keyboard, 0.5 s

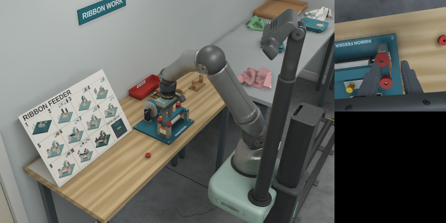R 11 1029 1394, -1 100 0, -61 0 -79, 32. Base. Camera 1174, 1 58 81, 100 -1 0

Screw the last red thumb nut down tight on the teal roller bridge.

> a25 f17 s32 q49 z3
